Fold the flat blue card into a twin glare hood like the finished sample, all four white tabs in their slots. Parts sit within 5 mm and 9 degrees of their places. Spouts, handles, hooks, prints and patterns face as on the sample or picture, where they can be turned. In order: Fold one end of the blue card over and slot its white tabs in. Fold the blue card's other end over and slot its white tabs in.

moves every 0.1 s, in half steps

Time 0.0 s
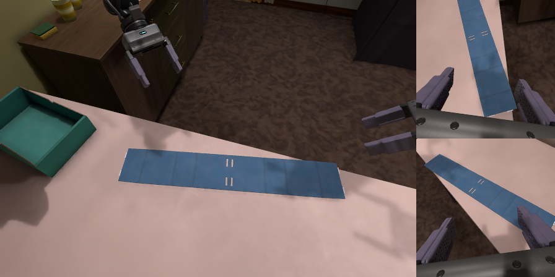C557 R469602365547562437424493436094e462501457 L586599316431572510544531584094e687496326

hold
B499497501
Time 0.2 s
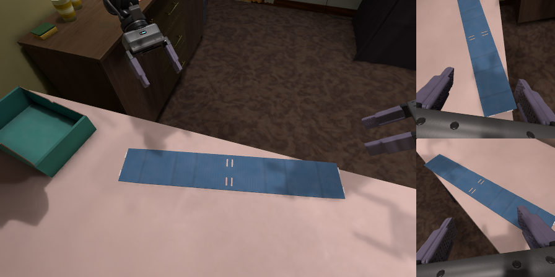C557 R469602365547562437424493436094e462501457 L586599316431572510544531584094e687496326

B497489504
B495478509
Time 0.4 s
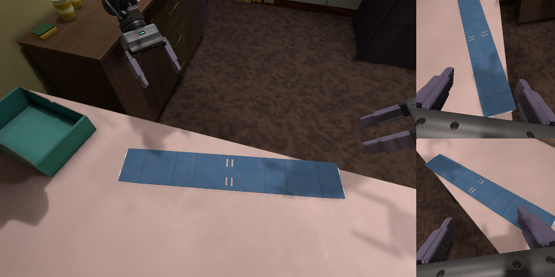C557 R467602365547562438424493435094e460501458 L585599318431572509543531585094e685496327

B493467514
B491457517
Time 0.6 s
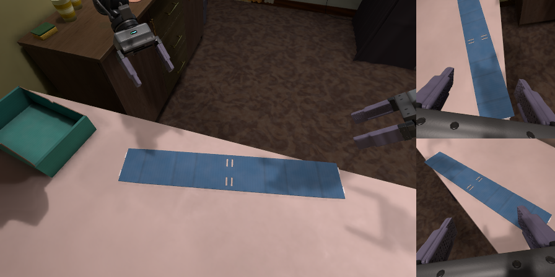C557 R462602366549562439426493433094e453501458 L580599321431572507541531586094e682496332

B489449520
B487443523
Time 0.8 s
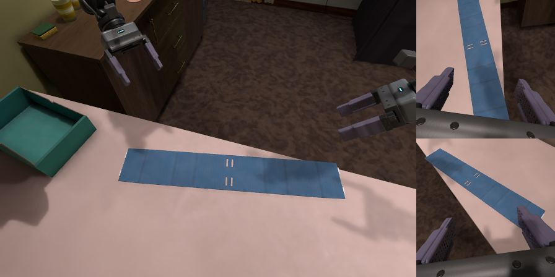C557 R453602368551562441428493431094e443501459 L573599327431572505539531587094e675496340

B487439525
B487436525
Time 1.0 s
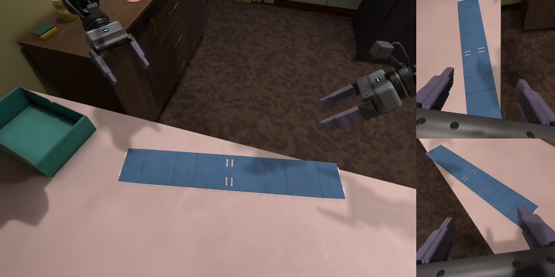C557 R443602369553562443431493428094e430501460 L565599333431572503535531588094e666496350

B486436525
B486438525
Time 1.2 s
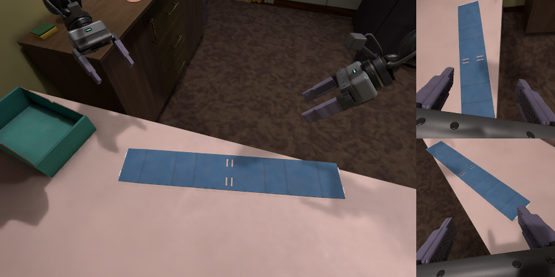C557 R432602370555563445434492426094e416501460 L556599338431572500532531590094e656496360

B488442524
B489447522
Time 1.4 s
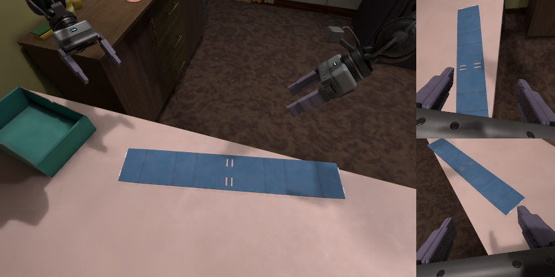C557 R424602370557562447436493423094e403501460 L548599343431572497528531591094e647496368

B490454518
B492463515
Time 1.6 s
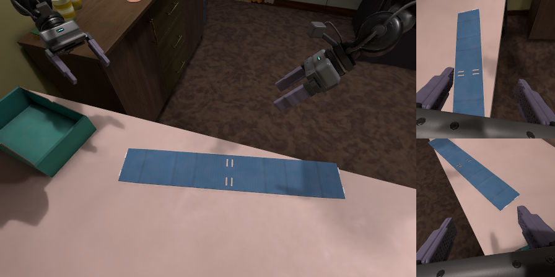C557 R416602371558563448439493421094e393501459 L541599347431572496526531592094e639496375

B494473511
B496483507
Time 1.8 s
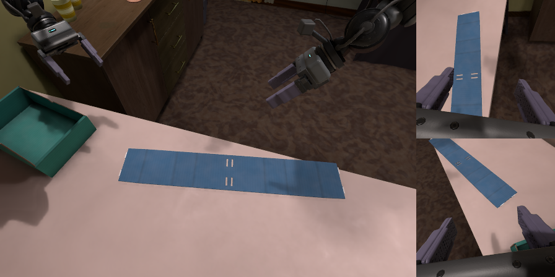C557 R413601370559562449440492421094e387501459 L538599348431572494525531592094e635496379

hold
hold
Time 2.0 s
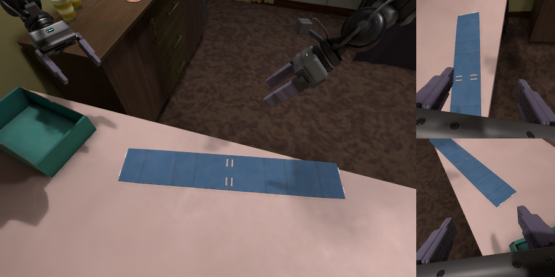C557 R412602371559563449440493420094e385501459 L537599349431572494524531592094e633496380

hold
hold
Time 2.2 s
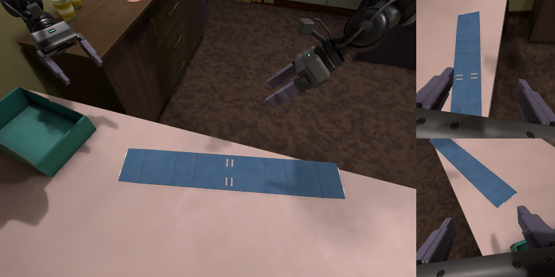C557 R413602370559562449440493420094e385501459 L538599348431572494525531592094e634496380

hold
hold
hold
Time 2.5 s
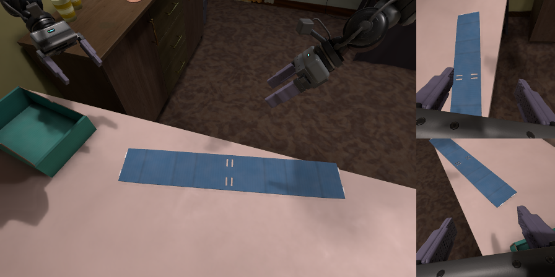C557 R413602370559562449440493420094e385501459 L538599348431572494525531592094e634496380

R500504500 L500504500
R500518500e500518500 L500518500e500518500
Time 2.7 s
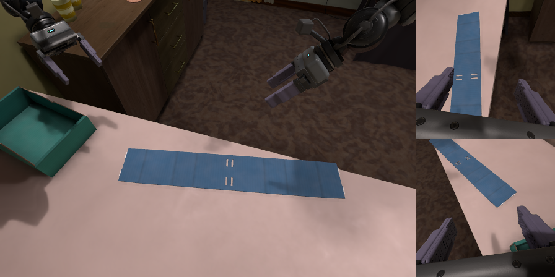C557 R412602370559563449440492420094e385501459 L538599348431572494525531592094e633496380

R500534500e500534500 L500534500e500534500
R502546500e502546500 L500546502e498544500
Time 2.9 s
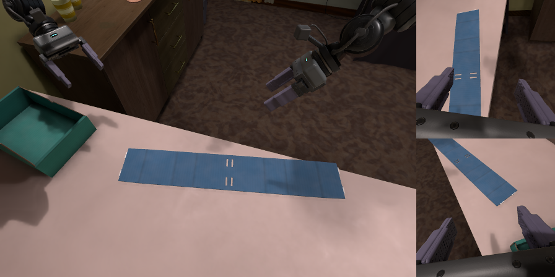C557 R412606370559562449440493420094e385505459 L538603349431572494525531592094e633500380

R500548500e502548498 L500548500e498544500
R500548500e502548498 L500548500e498546500
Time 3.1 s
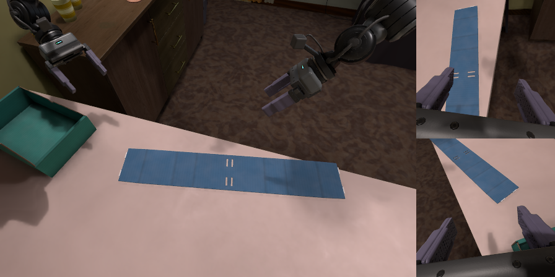C557 R413611370559562449440493420094e386511458 L538609349431572494525531592094e633505380

R498540500e500540500 L500540500e500542500
R498538500e500538500 L500538500e500540500
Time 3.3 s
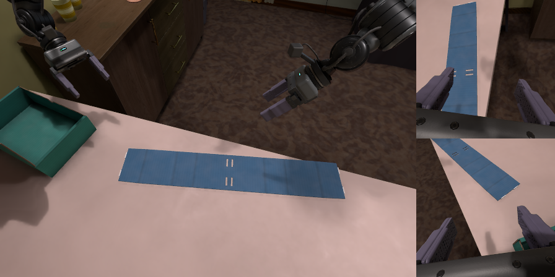C557 R413616371559562449440493420094e386515458 L538614349431572494525531592094e633510380

R498538500e500538500 L500538498e500538500
R500536500e498534500 L500536500e502536500
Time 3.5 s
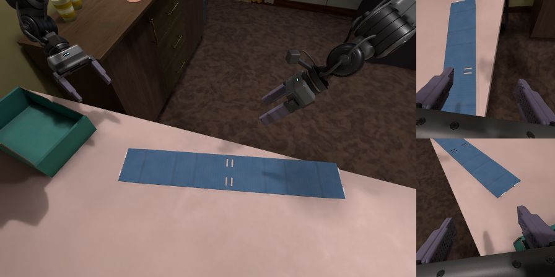C557 R412620371559562449440493420094e386520458 L538618349431572494525531592094e633514380

R500524500e496524501 L500524500e506530501
hold
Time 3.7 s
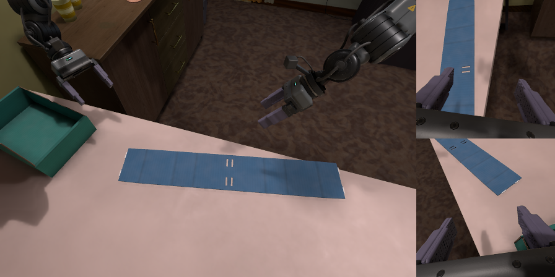C557 R412623370559562449440492420094e385522459 L538621349431572494525531592094e633517380

R500500500
hold
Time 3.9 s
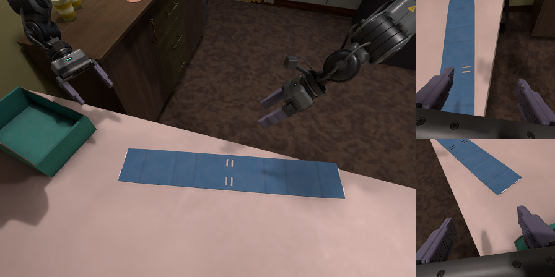C557 R412623371559563449440492420094e385522459 L538621348431572494524531592094e634517380

hold
hold
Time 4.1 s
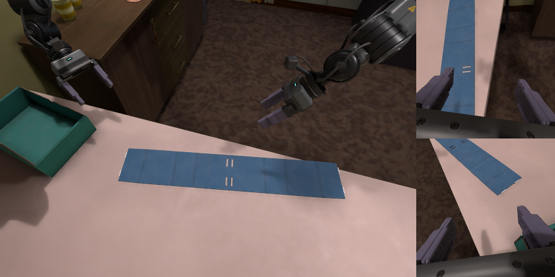C557 R412623370559563449440492420094e385522459 L538621348431572494524531592094e633518380

R506500499512516490480 L507502497514480498480
R512500498525534479500 L513504494529458498500
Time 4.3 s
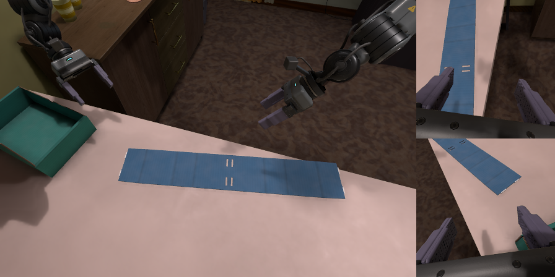C557 R412623370559563449439494421094e385522459 L538621348431572494523529593094e634518381

R519500497536546473500 L522506491538444500500
R523498495541556466500 L526508490544434500500
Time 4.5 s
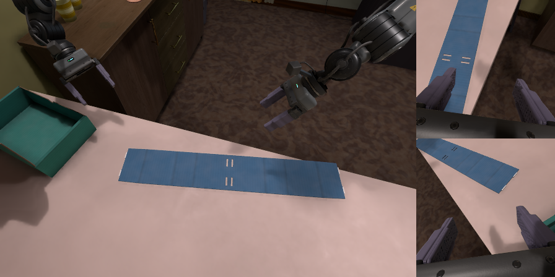C557 R415623370556564447424514436084e385522460 L540622347434574490499512599081e636519383

R523496493542560464500 L528506486546426503500
R523498493542560464500 L528508488550420505500
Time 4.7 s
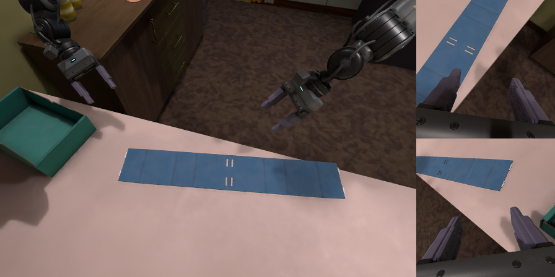C557 R417623369553565445415533458074e385523462 L543622346436576485471495596074e639521385

R523498491540560461500 L528510488551418507500
R524498489538560461500 L528508486549418509500e518510519
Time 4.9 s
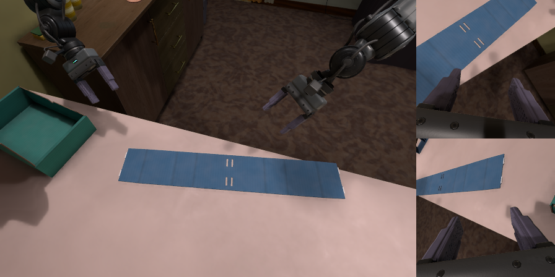C557 R420623368549566444415550484074e386524464 L547623345440577481444476579074e641523388

R524500489538562459500 L530508486547420513500
R524500487538564459500 L528506486544420515500
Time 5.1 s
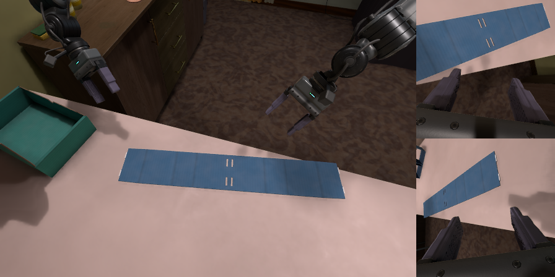C557 R423622367546567442423563512074e387526465 L550624343443578476425461554074e643524390

R522500487537564457500 L528508490546418517500
R520502487535566455500 L526508488544416518500
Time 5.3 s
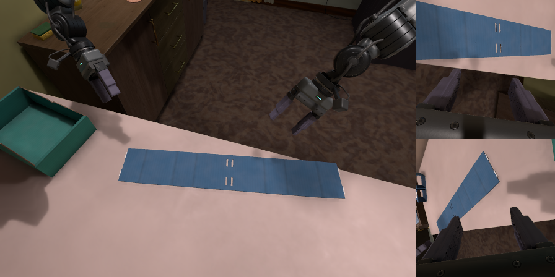C557 R425622366543568441440570538074e388528467 L553625342446579473416450521074e644526393

R520504485533568454500e523542520 L530510488544418520500
R521504483533568454500e528548518 L528508488541420522500
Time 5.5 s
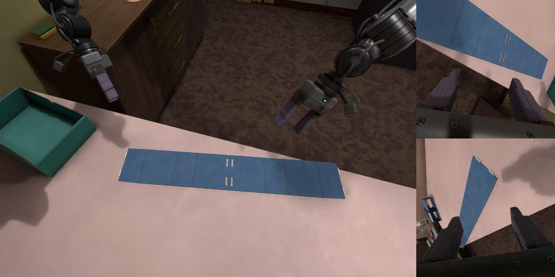C557 R427623364539569439465572560074e390533469 L556626340449580469419443486074e646528396

R519504482531566454500 L530508486539418524500
R517504480529564454500 L528508488539416526500
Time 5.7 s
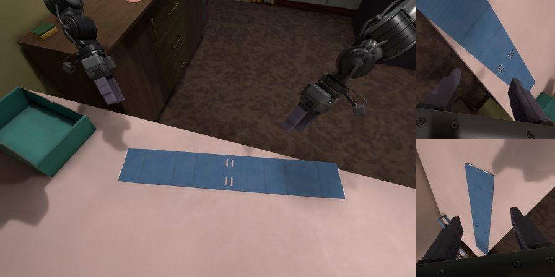C557 R429623362536570438495568573074e393538471 L559627339452580466434441454074e647530398

R515506480527566451500 L526510490538414528500e507512519
R513506478528570449500 L528510488538414530500
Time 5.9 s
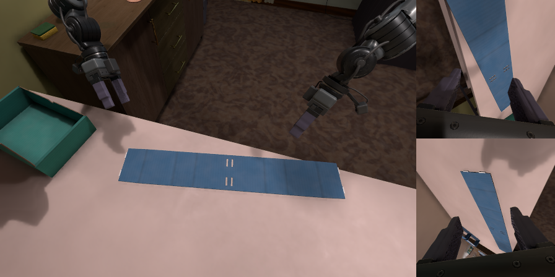C557 R431624360533570437526558578074e397543471 L562628338455581462460444428074e648532400

R513508478528570449500 L528508486538412532500
R513508478525568451500 L528508488536412533500
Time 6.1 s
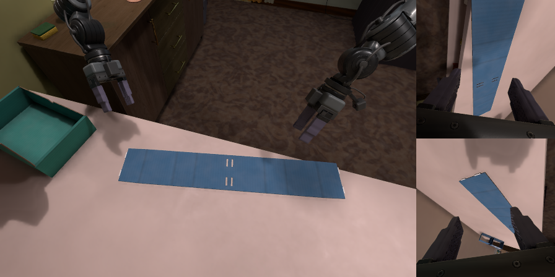C557 R433625358530571436556542572074e402549472 L565629336458581459493453412074e648534403

R510508475521568451500 L528508490533414535500
R508508475519568450500 L528510490531416537500
